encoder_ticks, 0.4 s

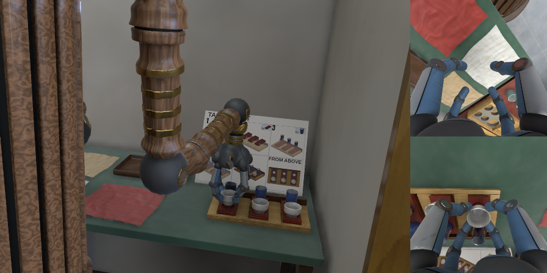R joints -30 4 36 102 -2 -105 -63, 556 -281 77, 0 0 -100, 56 83 0, 46, tips 0 -33 179, 34 0 179, 0 32 179, -34 0 179. L joints -79 30 109 129 -31 -114 -36, 449 301 199, 0 -1 -100, -98 -18 0, 79, tips 0 50 179, 49 0 179, 0 -49 179, -49 0 179. Torso joints 560. Base. Camera -587 -576 617, 91 31 -28, 34 -94 6
1711,2092,2462,3208,2022,852,1326,46,0,-33,179,34,0,179,0,32,179,-34,0,179,1145,2395,3284,3510,1692,747,1644,79,0,50,179,49,0,179,0,-49,179,-49,0,179,560,0,0,2048

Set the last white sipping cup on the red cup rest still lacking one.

1710,2088,2460,3199,2025,869,1329,31,0,-23,175,19,-2,173,0,21,173,-21,-2,174,1145,2395,3284,3510,1692,747,1644,79,0,50,179,49,0,179,0,-49,179,-49,0,179,560,0,0,2048
